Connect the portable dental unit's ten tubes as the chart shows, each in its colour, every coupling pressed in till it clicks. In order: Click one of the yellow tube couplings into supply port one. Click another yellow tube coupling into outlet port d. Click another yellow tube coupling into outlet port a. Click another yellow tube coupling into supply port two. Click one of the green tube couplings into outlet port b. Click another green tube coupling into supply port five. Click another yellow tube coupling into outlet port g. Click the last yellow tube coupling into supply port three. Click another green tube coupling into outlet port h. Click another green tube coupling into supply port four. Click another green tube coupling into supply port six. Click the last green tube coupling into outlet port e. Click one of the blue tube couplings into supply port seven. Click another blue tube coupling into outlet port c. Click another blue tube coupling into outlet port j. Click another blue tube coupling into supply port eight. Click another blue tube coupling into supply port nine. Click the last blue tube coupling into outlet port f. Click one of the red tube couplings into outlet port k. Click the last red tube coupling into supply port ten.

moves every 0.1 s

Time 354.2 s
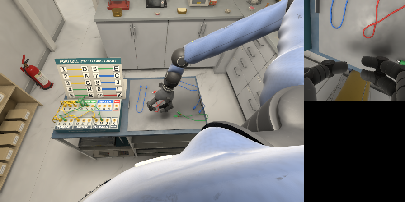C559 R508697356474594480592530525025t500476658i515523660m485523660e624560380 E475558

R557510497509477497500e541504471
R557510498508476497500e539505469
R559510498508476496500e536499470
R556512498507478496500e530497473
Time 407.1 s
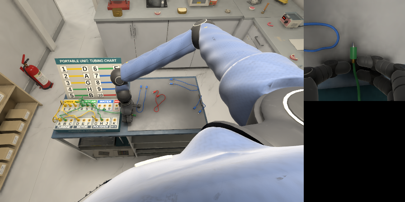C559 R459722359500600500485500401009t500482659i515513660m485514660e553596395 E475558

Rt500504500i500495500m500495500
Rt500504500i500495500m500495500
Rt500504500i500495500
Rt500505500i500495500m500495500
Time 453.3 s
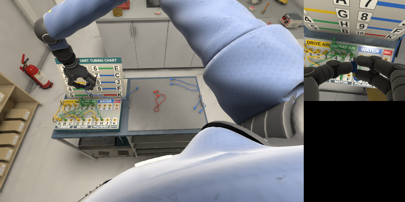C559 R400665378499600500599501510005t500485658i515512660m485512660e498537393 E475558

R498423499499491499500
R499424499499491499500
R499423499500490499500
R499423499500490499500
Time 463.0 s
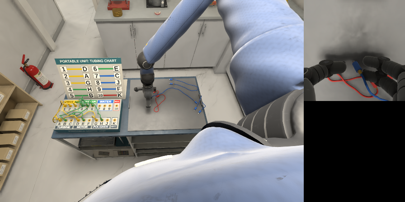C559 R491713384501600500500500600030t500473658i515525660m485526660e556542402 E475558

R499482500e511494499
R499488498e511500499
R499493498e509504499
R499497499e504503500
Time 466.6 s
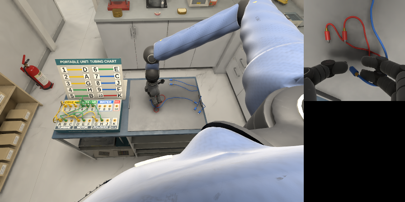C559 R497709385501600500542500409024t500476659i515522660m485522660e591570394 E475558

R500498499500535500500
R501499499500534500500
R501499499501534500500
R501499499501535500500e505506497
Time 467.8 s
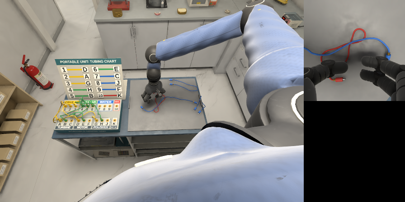C559 R499709385501600501407501464024t500476659i515522660m485522660e596577391 E475558

R501499499500535500500e504505497
R500499499500535500500
R501499498500535500500
R501499498501535499500e503505498
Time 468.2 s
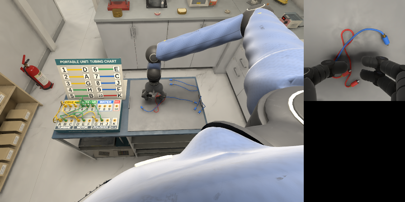C559 R500709385501600500402501518024t500476659i515522660m485522660e598580390 E475558

R501498499501535500500
R501499499500535500500
R502499499500535500500
R501499499501535500500e504504497
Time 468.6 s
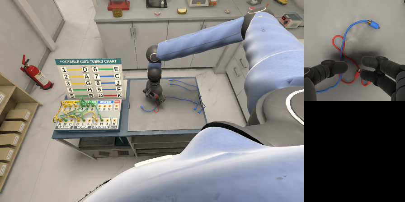C559 R501709385501600500425501566024t500476659i515522660m485522660e599582388 E475558

R500499499501534500500
R500499499501532500500
R501500499500530500500
R503502499500522500500
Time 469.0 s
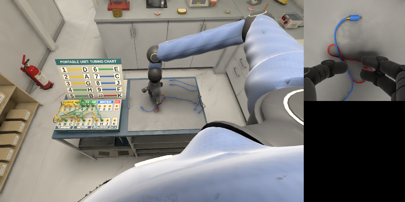C559 R501710385501600500466500594024t500476659i515522660m485522660e601584387 E475558

R505504499500514500500
Re503499499
R501500498
R499499499501500500500
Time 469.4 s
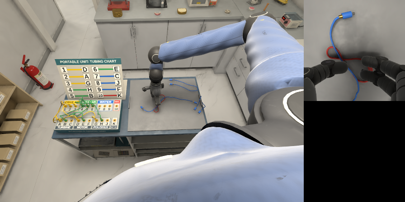C559 R502711385501600500478500598024t500476659i515522660m485522660e601584387 E475558

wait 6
R499499498
hold
hold
hold
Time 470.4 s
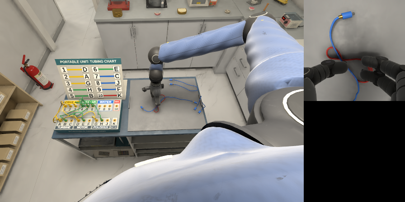C559 R502711385501600501479500598024t500476659i515522660m485522660e601585387 E475558

R495497493500497500500
R490496488500492500500
R491496490500483500500
R495497494500474500500
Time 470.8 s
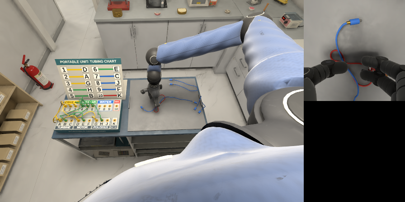C559 R500711382501600501465500594024t500476659i515522660m485522660e599585388 E475558

R497498495500469500500
R497498495499466499500e495494504
R496497495499465499500e494492505
R495497495500466500500e495495503
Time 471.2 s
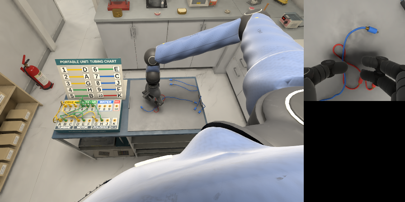C559 R498710381501600500424501564024t500476659i515522660m485522660e596583389 E475558

R495498494500466500500e497495503
R496497494500466500500
R497498494499466500500
R496498495499465500500
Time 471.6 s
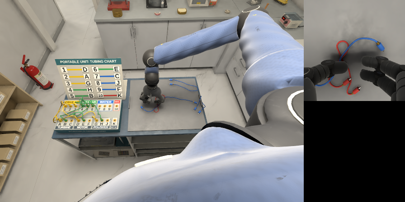C559 R497710378501600500401501517024t500476659i515522660m485522660e594581391 E475558

R496497496500465500500
R496497495500466500500e493492504
R496498494500466500500e493492504
R495498494500466500500
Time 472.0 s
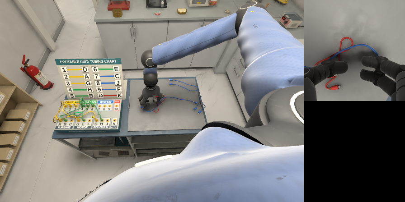C559 R495709377501600501407501464024t500476659i515522660m485522660e591578392 E475558

R496497495499466500500
R496497495499466500500
R496498495500466500500
R496498494500465500500e493494503
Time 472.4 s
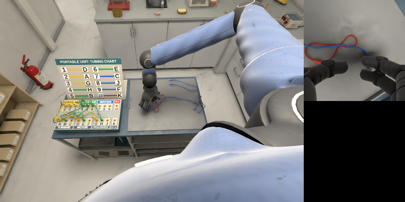C559 R493709375501600500438501422024t500476659i515522660m485522660e589577393 E475558

R496498494500465500500e493491504
R496497495500466500500
R497498495500466499500
R496498495500466500500
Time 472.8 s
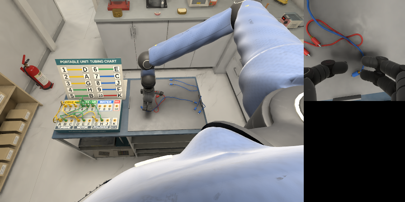C559 R492708373501600501487501401024t500476659i515522660m485522660e585574395 E475558

R496498495499466500500
R496498495499465500500e493493503
R496498495500465500500e492493503
R495498494500466500500e493494503
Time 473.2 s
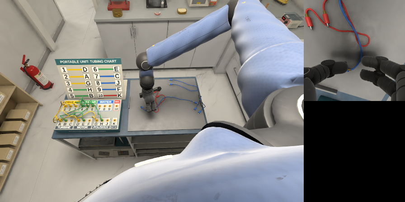C559 R490708371501600500540500408024t500476659i515522660m485522660e581572397 E475558

R496498494500466500500e493495502
R496498495500466500500e495495502
R496499495500466500500e495496502
R496499494499465500500e494496502
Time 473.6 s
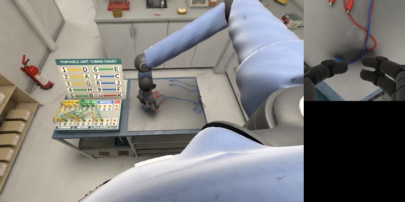C559 R489708370501600501581500441024t500476659i515522660m485522660e578569398 E475558

R496498494499465500500e493494502
R496498495500466500500e492494502
R496499495500466500500e493495502
R496500494499466500500e493495502
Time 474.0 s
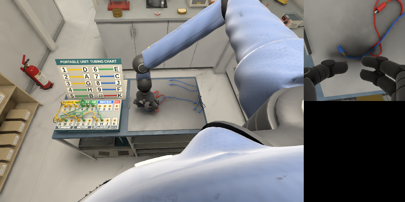C559 R487708368501600501600499491024t500476659i515522660m485522660e573567399 E475558

R496499495499466500500e493494502
R496499495500466500500e494495502
R497500495500468500500e494495502
R497502495500471500500
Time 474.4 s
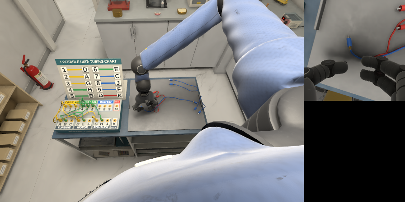C559 R486709366501600501591499542024t500476659i515522660m485522660e569564400 E475558

R497505496500478500500
R497508496500486500500
R498505497500494500500
hold
